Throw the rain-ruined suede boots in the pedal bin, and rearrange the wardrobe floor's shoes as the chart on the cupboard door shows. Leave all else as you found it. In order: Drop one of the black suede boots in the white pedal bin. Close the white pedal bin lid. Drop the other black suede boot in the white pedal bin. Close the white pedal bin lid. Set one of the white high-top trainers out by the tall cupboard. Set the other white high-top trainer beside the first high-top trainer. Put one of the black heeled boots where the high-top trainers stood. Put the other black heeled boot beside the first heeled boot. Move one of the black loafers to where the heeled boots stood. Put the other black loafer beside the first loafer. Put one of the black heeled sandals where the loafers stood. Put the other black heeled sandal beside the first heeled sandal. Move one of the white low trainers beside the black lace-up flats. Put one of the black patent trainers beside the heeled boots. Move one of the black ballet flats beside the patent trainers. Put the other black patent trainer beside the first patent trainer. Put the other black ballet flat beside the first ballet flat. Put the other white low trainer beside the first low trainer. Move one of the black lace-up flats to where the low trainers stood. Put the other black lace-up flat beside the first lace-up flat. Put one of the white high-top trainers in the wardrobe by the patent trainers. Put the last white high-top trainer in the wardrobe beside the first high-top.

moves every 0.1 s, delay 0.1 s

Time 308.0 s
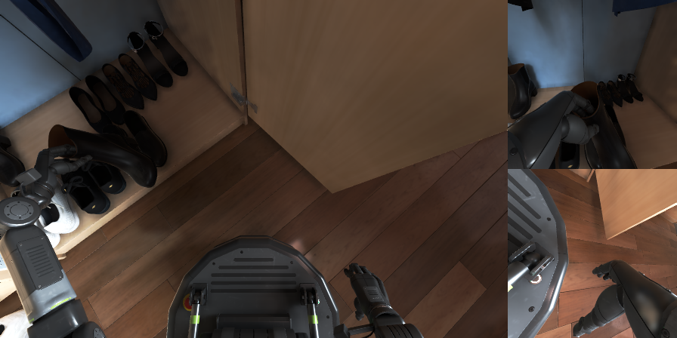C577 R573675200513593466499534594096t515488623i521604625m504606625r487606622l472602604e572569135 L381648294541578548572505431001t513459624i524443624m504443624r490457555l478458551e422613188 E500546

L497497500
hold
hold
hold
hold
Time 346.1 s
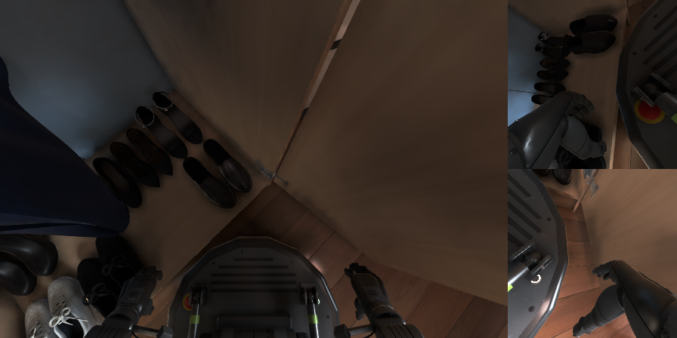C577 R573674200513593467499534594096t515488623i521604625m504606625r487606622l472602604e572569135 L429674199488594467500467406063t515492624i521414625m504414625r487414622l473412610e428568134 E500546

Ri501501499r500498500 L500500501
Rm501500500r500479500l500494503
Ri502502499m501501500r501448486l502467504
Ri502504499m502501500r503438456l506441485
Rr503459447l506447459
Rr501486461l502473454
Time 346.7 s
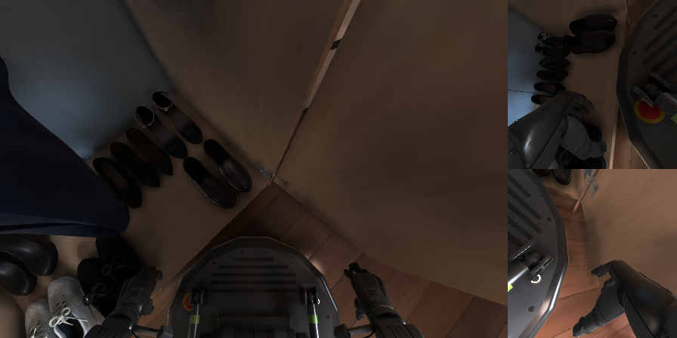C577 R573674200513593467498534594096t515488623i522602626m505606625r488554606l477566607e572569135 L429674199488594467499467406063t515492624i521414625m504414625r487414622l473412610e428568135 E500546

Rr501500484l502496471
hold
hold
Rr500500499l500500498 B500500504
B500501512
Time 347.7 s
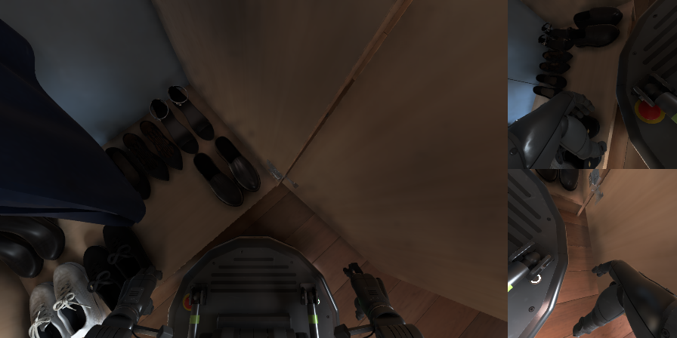C577 R573674200513593467498534594096t515488623i523606624m506606625r490540566l479539560e572569135 L429674199488594467499467406063t515492624i521414625m504414625r487414622l473412610e428568135 E500546

B500502559
B499502566
B499502571
B499503574
B499503578
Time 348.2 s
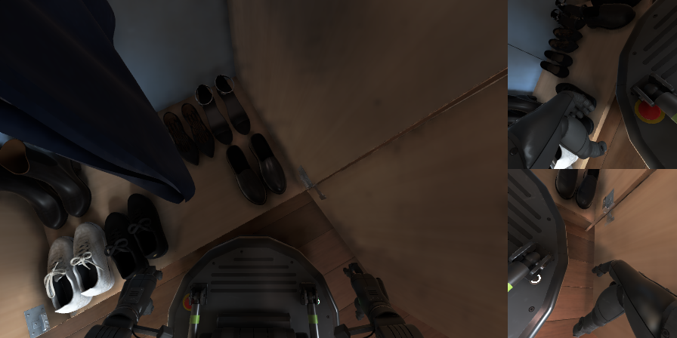C577 R573674200513593467498534594096t515488623i523606624m506606625r490540566l479539560e572569135 L429674199488594467499467406063t515492624i521414625m504414625r487414622l473412610e428568135 E500546

B499503581
B499502583
B499502583
B499503585
B499503582
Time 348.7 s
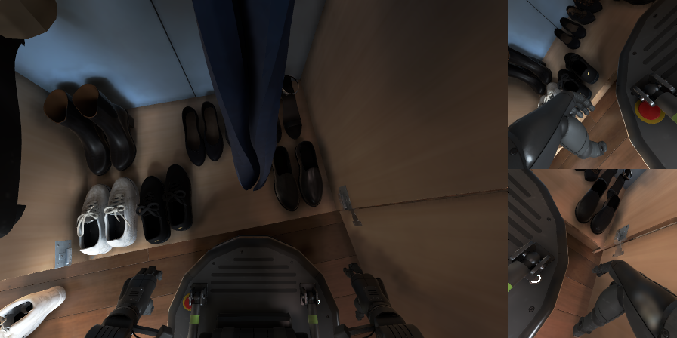C577 R573674200513593467498534594096t515488623i523606624m506606625r490540566l479539560e572569135 L429674199488594467499467406063t515492624i521414625m504414625r487414622l473412610e428568135 E500546

B499503581
B499502577
B499502574
B499502570
B499503564
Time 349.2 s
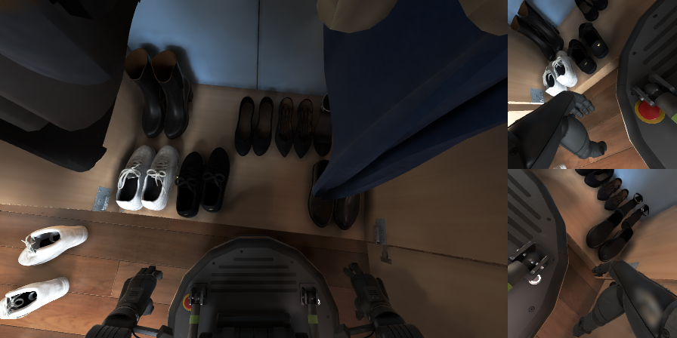C577 R573674200513593467498534594096t515488623i523606624m506606625r490540566l479539560e572569135 L429674199488594467499467406063t515492624i521414625m504414625r487414622l473412610e428568135 E500546

B499502559
B500502552
B500501544
B500501537
B499501530
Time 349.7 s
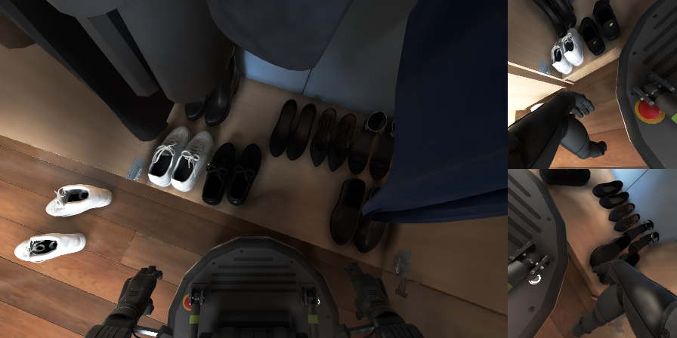C577 R573674200513593467498534594096t515488623i523606624m506606625r490540566l479539560e572569135 L429674199488594467499467406063t515492624i521414625m504414625r487414622l473412610e428568135 E500546

B499501520
B500501511
hold
hold
hold
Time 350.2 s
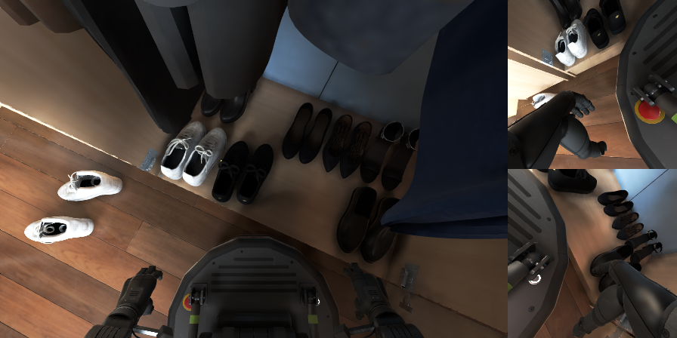C577 R573674200513593467499534594096t515488623i523606624m506606625r490540566l479539560e572569135 L429674199488594467499467406063t515492624i521414625m504414625r487414622l473412610e428568135 E500546

hold
R503500510502502500500t500509501i501496501m500495500e504505503
R506500520504504500500t500514501i501490501m500490500e510510507
R508500529505506499500t500515501i500488501m500488500e510515509
R509500533506507499500t499513500m500488500e508518511
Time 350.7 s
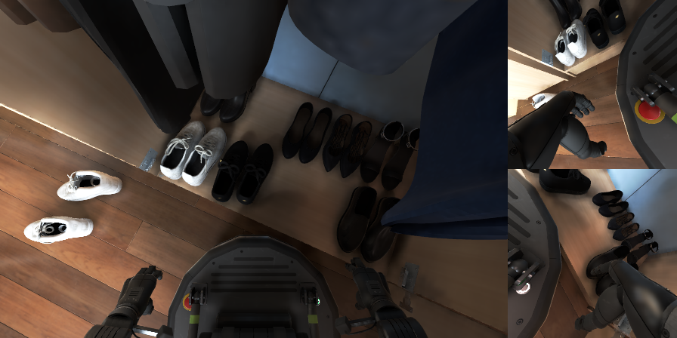C577 R575674205512595470502530595085t516499624i524597626m506599625r490540566l479539560e574571136 L429674199488594467499467406063t515492624i521414625m504414625r487414622l473412610e428568134 E500546

R511500539508508499500t500513500i500491499m500488500e504521512
R513499544509510499500t500514500i500490499m500488500
R513498547510511500500t500512500i500490500m500488500e499527517
R514497549510511500500t500504500i500488500m500488500e504527520
R516497550510509500500t500502500i500489500m500495500
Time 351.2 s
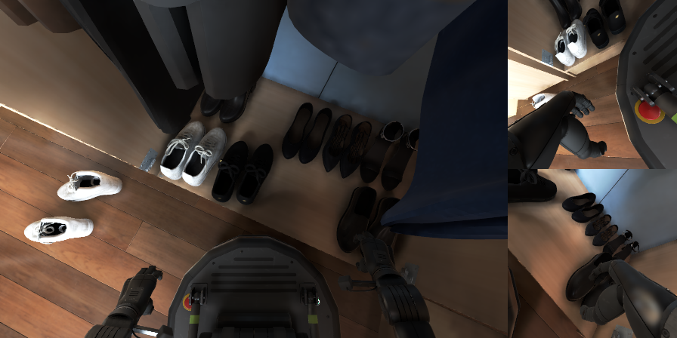C577 R581674228509598483519515597048t515518624i524582625m506580625r490540566l479539560e576583143 L429674199488594467499467406063t515492624i521414625m504414625r487414622l473412610e428568134 E500546

R516498549509508500500t500502500i500495500m500495500
R516500548507507500500i500497500m500497500
R517501548506506500500t500503500i500498500
R519503548505504500500t501513497i499492498m500493498r500500498l500500498
R521504548504502500500t500503500i500498500m500498500r499500500l501500500
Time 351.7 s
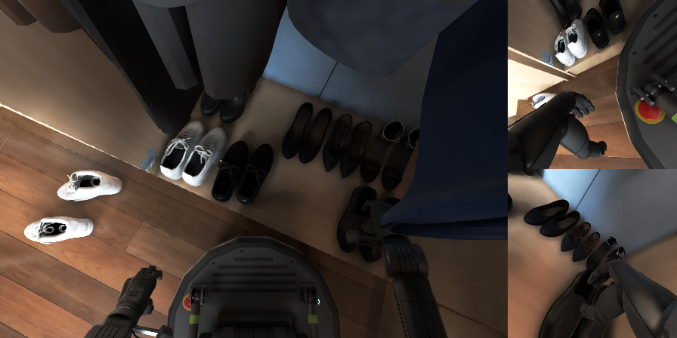C577 R589674254507600496532502595037t515521624i524573625m506573625r490540566l479539560e577598158 L429674199488594467499467406063t515492624i521414625m504414625r487414622l473412610e428568134 E500546

R522504547503501500500t500498500i500502500m500501500r500500501
R523503547503501499500r500500501l500500501
R523501546
R524498547502501500500
R524494546503501500500
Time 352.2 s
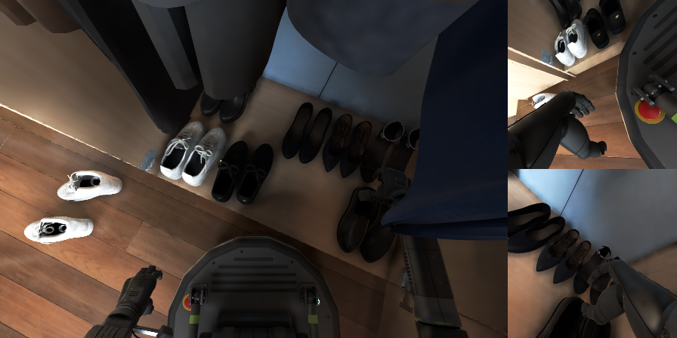C577 R602676280507600500534497594037t515521624i523573625m506573625r490540566l478539560e585608179 L429674198488594467499467406063t515492624i521414625m504414625r487414622l473412610e428568134 E500546

R525491545503502500500
R525487544503502500500
R525485544503502501500
R525484541503502501500
R525485538503503501500
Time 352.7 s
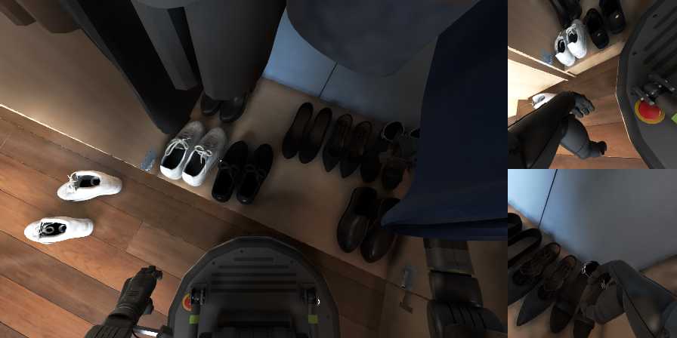C577 R615671304506600505537493593037t515521624i523573625m506573625r490540566l478539560e594610200 L429674198488594467499467406063t515492624i521414625m504414625r487414622l473412610e428568134 E500546

R522491534
R520498529502502500500
R516508522502502501500
R514515516502502501500
R510520510502502500500
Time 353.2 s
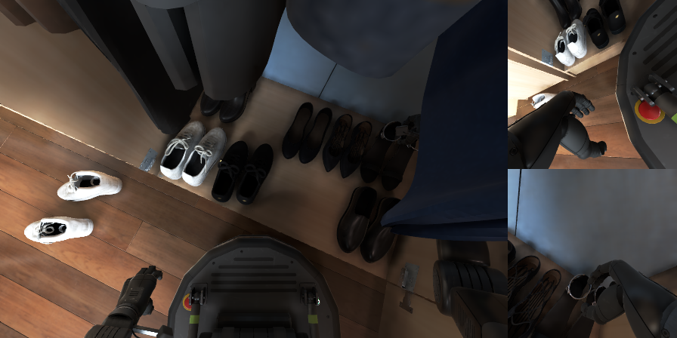C577 R625671320504600508541491591037t515521624i523573625m506573625r490540566l478539560e597608218 L429674198488594467499467406063t515492624i521414625m504414625r487414622l473412610e428568134 E500546

R506523506
R503524502
R502521500
R501512499
R501503499
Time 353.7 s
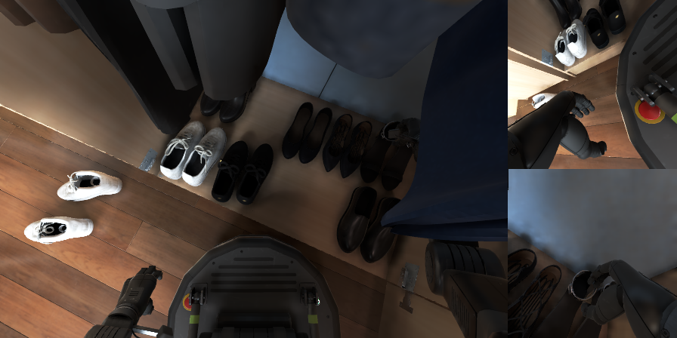C577 R628683322504600509542490590037t515521624i523573625m506573625r490540566l478539560e595608226 L429674198488594467499467406063t515492624i521414625m504414625r487414622l473412610e428568134 E500546

R500499500
hold
R499499500
R498505500
R497512500
R497516500
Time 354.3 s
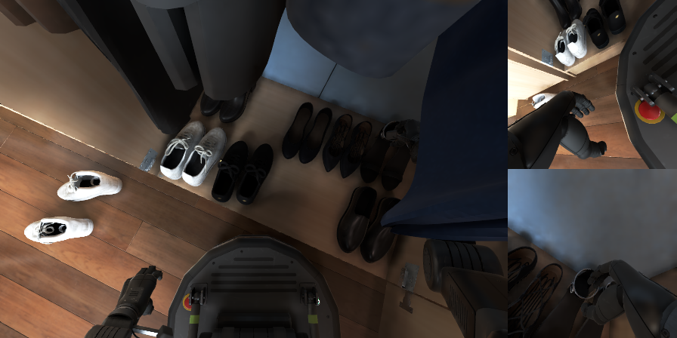C577 R628685322504599509542490590037t515521624i523573625m506573625r490540566l478539560e594608228 L429674198488594467499467406063t515492624i521414625m504414625r487414622l473412610e428568134 E500546

R497517500
R498516500
R499513500
R500506500
R500501500
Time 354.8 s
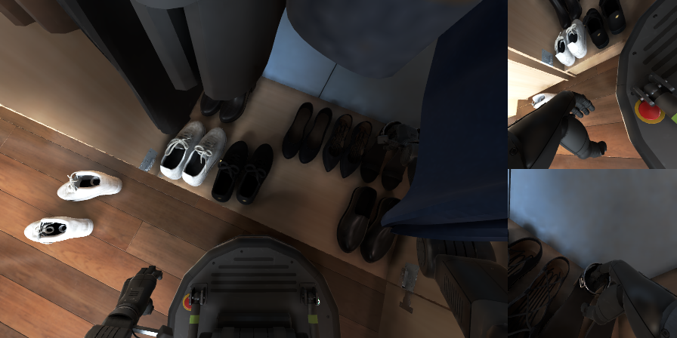C577 R627694322504599509542490590037t515521624i523573625m506573625r490540566l478539560e592607234 L429674198488594467499467406063t515492624i521414625m504414625r487414622l473412610e428568134 E500546

hold
Rt500503500i500498500m500498500
Rt500505500i500496500m500496500
hold
Rt500504500i500496500m500496500
Rt500503500i500496500m500496500
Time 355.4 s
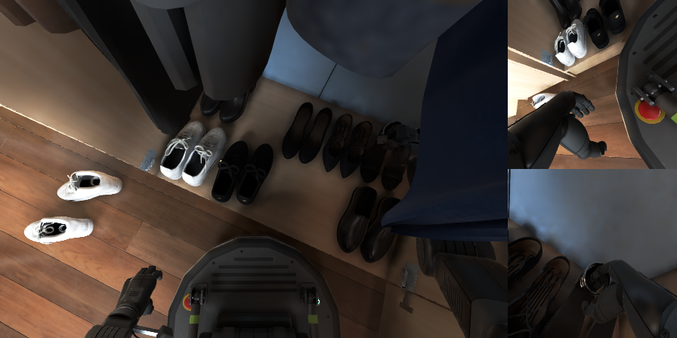C577 R627694322504599509542490590030t515525624i523570625m506570625r490540566l478539560e592607234 L429674198488594467499467406063t515492624i521414625m504414625r487414622l473412610e428568134 E500546

Rt500503500i500496500m500496500
Rt500503500i500496500m500496500
Rt500503500i500496500m500496500
Rt500503500i500496500m500496500
Rt499503500i500496500m500496500
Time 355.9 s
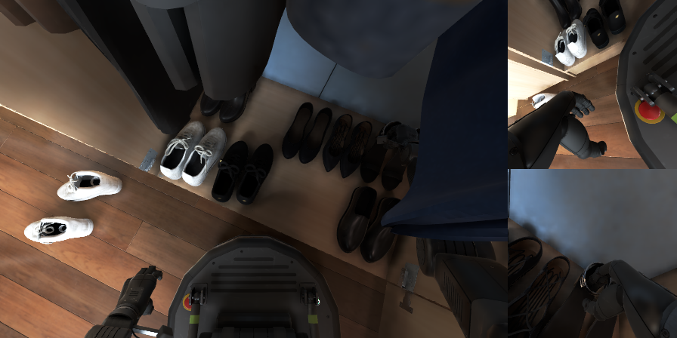C577 R627694322504599509542490590020t516529624i523564625m506564625r490540566l478539560e592607234 L429674198488594467499467406063t515492624i521414625m504414625r487414622l473412610e428568134 E500546

Rt499503500i500496500m500496500
Rt500503500i500496500m500496500
Rt500504500i500496500m500496500
Rt500504500i500496500m500496500
Rt500504500i500496500m500496500
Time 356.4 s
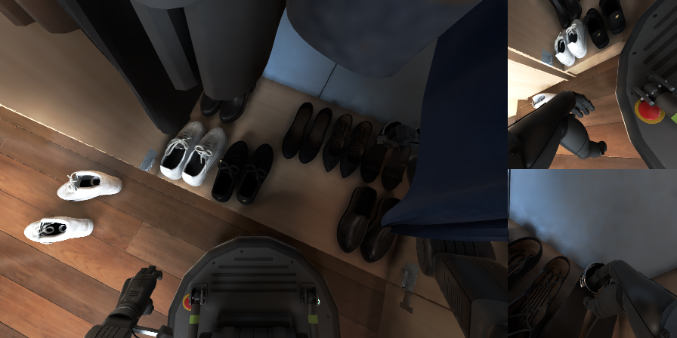C577 R627694322504599509542490590009t515534624i523558625m506557625r490540566l478539560e592607234 L429674198488594467499467406063t515492624i521414625m504414625r487414622l473412610e428568134 E500546

Rt500504500i500496500m500496500
Rt500504500i500495500m500496500
Rt500504500m500496500
R500497499t500504500m501500500
R500492498t501506498i499497499m500497498
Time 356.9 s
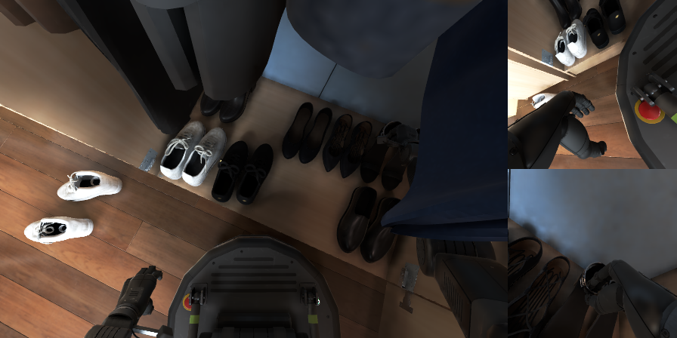C577 R627694322504599509542490590000t515540624i524552626m506552626r490540566l478539560e592607234 L429674198488594467499467406063t515492624i521414625m504414625r487414622l473412610e428568134 E500546

R499486498t502520491i497490495m499490494r500501498l501500498
R499477498t504532481i495483491m498483489r500500497
R498470497t505534480i495482491m498482489r500500497l501500497
R498463496t505533480i495482491r500500497
R498458497i493484492r500500497l501500497
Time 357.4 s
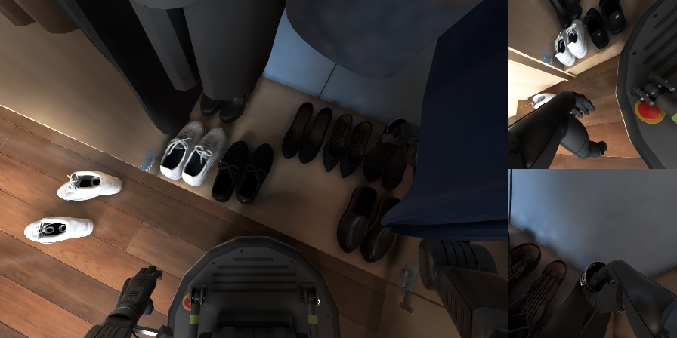C577 R626686321504599509542490590000t516546622i525549624m506549623r490540563l479539557e593609227 L429674198488594467499467406063t515492624i521414625m504414625r487414622l473412610e428568134 E500546

R499455498t505530482r500500497
R500455499r500500497l500500498
R500460499r500500497l500500498
R499468500l500500498
R499482500r500501498l500501498
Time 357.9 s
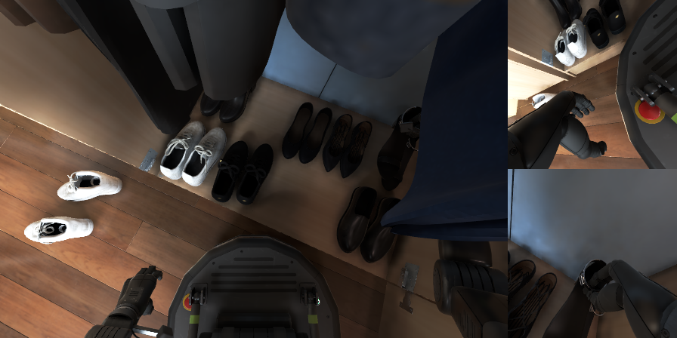C577 R626665320505599509542490590000t515547621i525549624m506548623r490540559l479539554e598608218 L429674198488594467499467406063t515492624i521414625m504414625r487414622l473412610e428568134 E500546

R499493500
hold
Rr499501499l500501499
hold
Rr499501499l500501499
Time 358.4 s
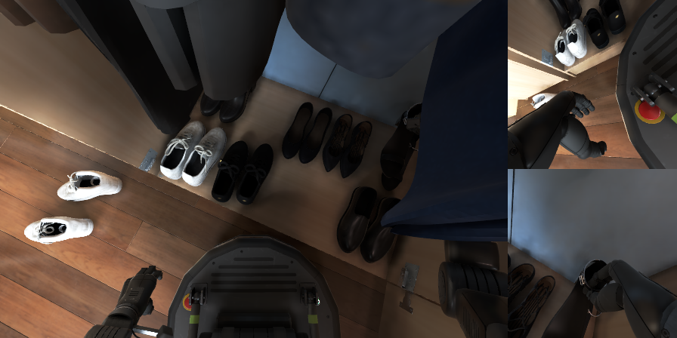C577 R626661320504599509542490590000t515548621i525549624m506548623r490541557l479540552e599607217 L429674198488594467499467406063t515492624i521414625m504414625r487414622l473412610e428568134 E500546

R500497500r500502499
R500496500
hold
hold
hold
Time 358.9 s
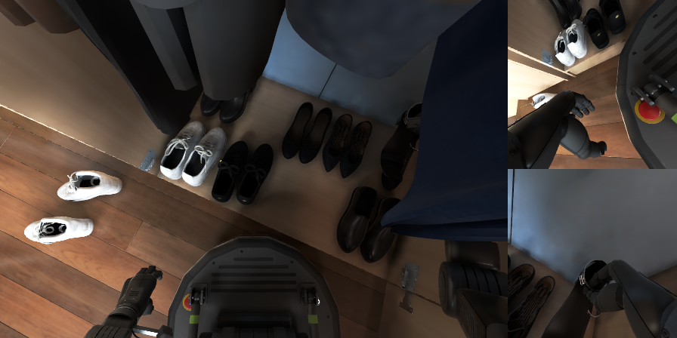C577 R626660320504599509542490590000t515548621i525549624m506548623r490543556l478541551e599607217 L429674198488594467499467406063t515492624i521414625m504414625r487414622l473412610e428568134 E500546

R499498498
R494497495501499501500
R486495489503498502500
R479492482505497503500t504527483e488508474
R477488474506496504500e482510465
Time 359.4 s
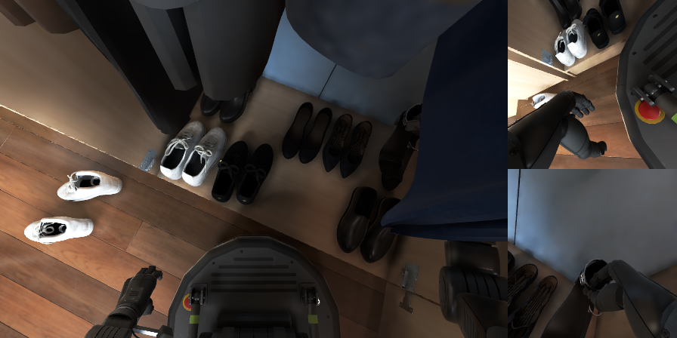C577 R623660318503599511541489590000t516549621i524548624m506548623r490543556l478541551e599607214 L429674198488594467499467406063t515492624i521414625m504414625r487414622l473412610e428568134 E500546

R478483468507496503500e480508459
R482479464507496501500e480505456
R487477463506497500500e481502458
R493479468505498500500e485499465
R496483476504499499500m499486492e489498474
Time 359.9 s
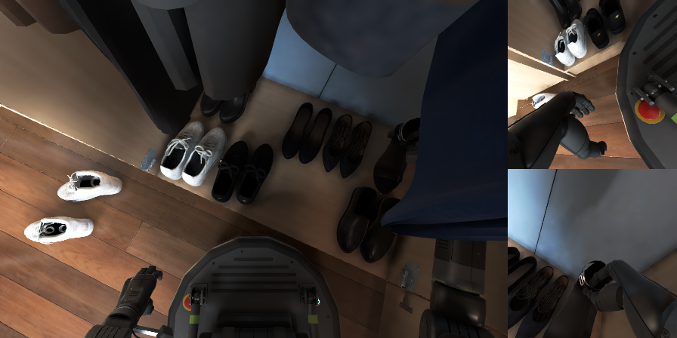C577 R613651302498597523536480591000t516549621i525548624m505548623r490543556l478541551e589611193 L429674198488594467499467406063t515492624i521414625m504414625r487414622l473412610e428568134 E500546

R498489486e494498485
hold
Ri494485492
hold
hold
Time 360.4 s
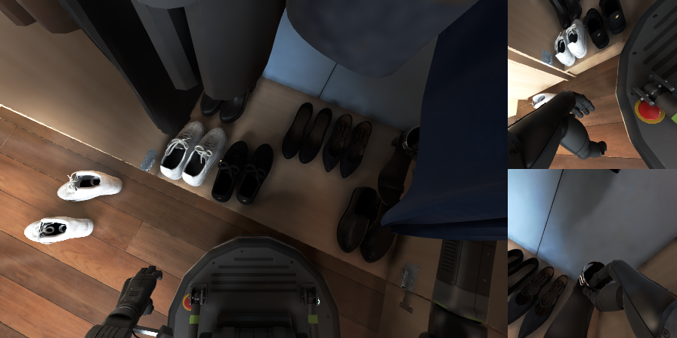C577 R612647295499597526535476591000t516549621i524548624m505547623r490543556l478541551e585610185 L429674198488594467499467406063t515492624i521414625m504414625r487414622l473412610e428568134 E500546

Ri495484492
R496501499
R488508498499500500500e495501497
R479515496i495483491e492501494
R471521494498500499500e489501492
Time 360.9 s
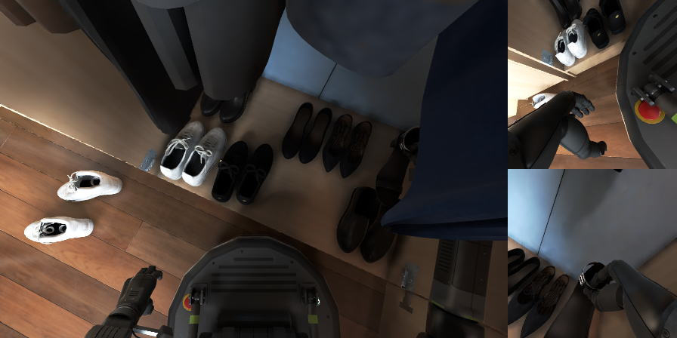C577 R610649295499597525535477591000t515549621i523549625m505547623r490543556l478541551e584611185 L429674198488594467499467406063t515492624i521414625m504414625r487414622l473412610e428568134 E500546

R464524492497500499500e487501491
R458525491497501499500e486501491
R455525489497501499500e486501491
R451524487497501499500e487500491
R449522485497501499500e488500492
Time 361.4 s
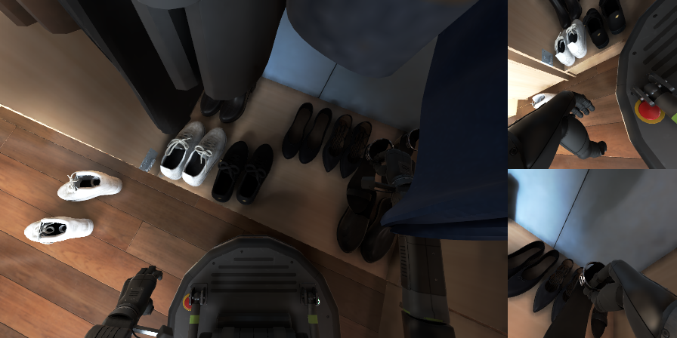C577 R588663290501598520535481592000t515549621i523548624m505547623r490543556l478541551e576611179 L429674198488594467499467406063t515492624i521414625m504414625r487414622l473412610e428568134 E500546

R447517484496501499500e491500494
R445513484496501499500e495500498
R447507485496501499500e498501501
R452503486496501499500e499502504
R458498488497501500500e499503506
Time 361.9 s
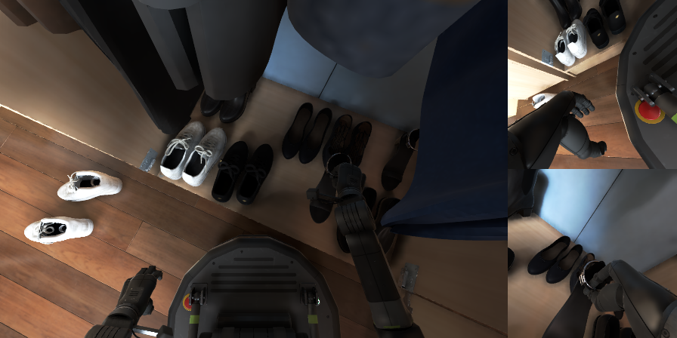C577 R562671282503599514537486592000t515549621i523548624m505547623r490543556l478541551e573612178 L429674198488594467499467406063t515492624i521414625m504414625r487414622l473412610e428568134 E500546

R465496490498501500500e498502507
R473495492498501500500e497502506
R481495495e497502505
R490497497499500500500e499502503
hold
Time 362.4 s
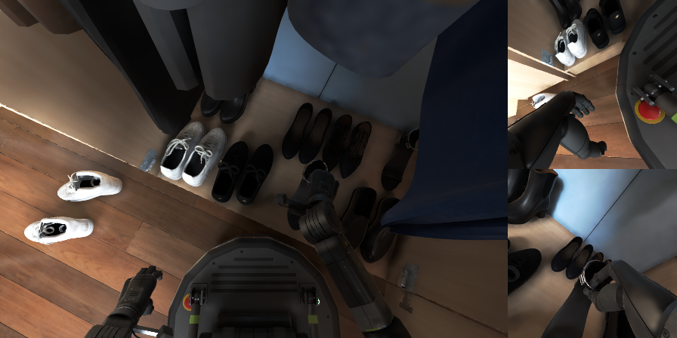C577 R545670277504599510539489592000t515549621i523548624m505547623r490543556l478541551e572613181 L429674199488594467499467406063t515492624i521414625m504414625r487414622l473412610e429568134 E500546

hold
hold
hold
R501499500
hold
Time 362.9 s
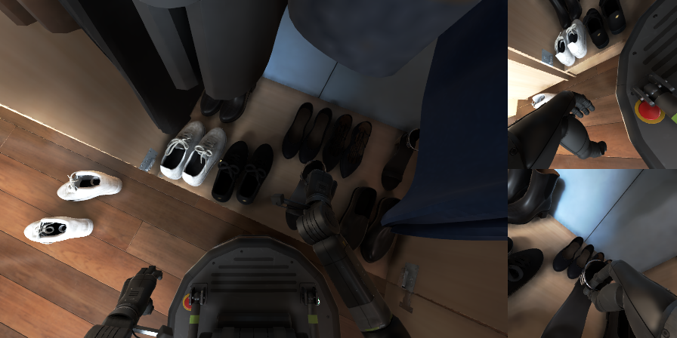C577 R545670277504599509538490592000t515549621i523548624m505547623r490543556l478541551e572613181 L429674198488594467499467406063t515492624i521414625m504414625r487414622l473412610e428568134 E500546

hold
R500499500m499487492
hold
R500499500
R500504501500501500500
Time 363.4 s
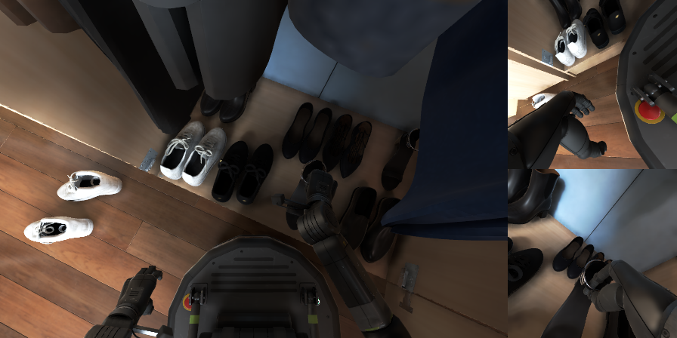C577 R545670277504599509538490592000t515549621i524548624m506548623r490543556l478541551e572613181 L429674198488594467499467406063t515492624i521414625m504414625r487414622l473412610e428568134 E500546

R501514502500502500500e504502509
R503523503500504499500e506503513
R504530503500504499500i495484492e499504512
R502533502500503500500e497504511
R501533502500502500500e502504515
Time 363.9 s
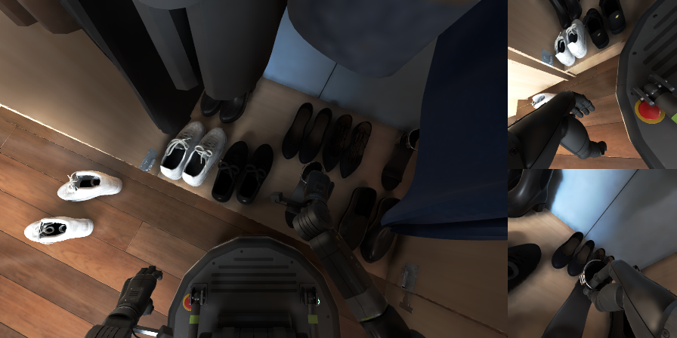C577 R546680278505599509543490590000t515549621i524548624m506548623r490543556l478541551e572614185 L429674198488594467499467406063t515492624i521414625m504414625r487414622l473412610e428568134 E500546

R502529502501502500500t505528483i495484491e503503515
R502523501
R502518501
R502513502
R502508502t503516492i497491496m499492496
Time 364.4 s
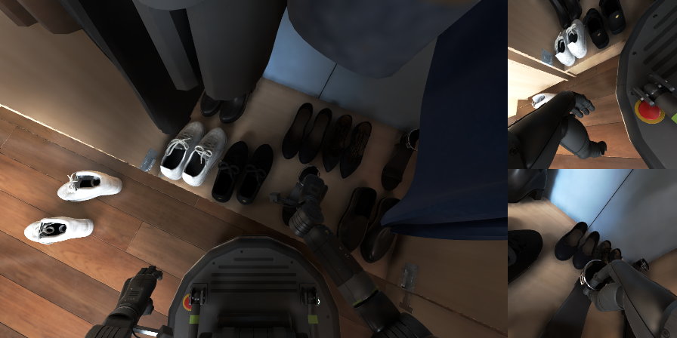C577 R547695279505599510545489589000t515549621i523548624m506548623r490543556l478541551e572616191 L429674199488594467499467406063t515492624i521414625m504414625r487414622l473412610e428568134 E500546

Rt500501500i500499500m500499500
Rt500499500i500501500m501501500
Rt501498500i500502500m502502500
Rt500497500m500502500
Rt500491502i500506500m501508501r500498502l500499501
